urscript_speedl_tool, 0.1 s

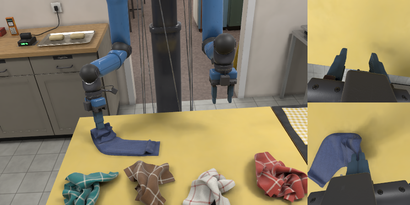R -276 688 920, 6 96 -28, -63 25 73, 4. L 226 596 922, 0 100 -8, -100 0 1, 50. Base. Camera 1547, -4 54 84, 100 7 0

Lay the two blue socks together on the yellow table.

speedl(in_tool([-0.005, -0.059, -0.054, 0.04, 0.27, -0.35]), a=5) # right
rq_move(255) # right
speedl(in_tool([0.000, 0.000, 0.000, 0.00, 0.00, 0.00]), a=5) # left
rq_move(120) # left
set_base([0.000, 0.000, 0.00])
